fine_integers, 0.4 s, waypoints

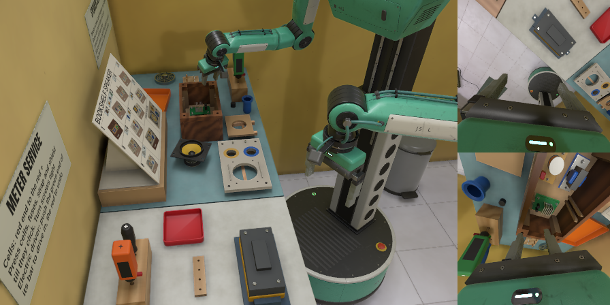R 342 -494 174, -9 -42 -91, 100 -5 -7, 44. L 550 291 333, 0 0 -100, 0 -100 0, 110. Base. Camera 1097 652 963, -45 -61 -65, -80 60 -1
34164,-49359,17446,20444,19848,-5245,4385,54961,29069,33346,31404,13,-44,11000,0,0,0

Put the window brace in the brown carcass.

30194,-43861,15832,14932,21649,-8437,4385,54976,29074,33333,31405,11,-26,11000,-4,-5,1
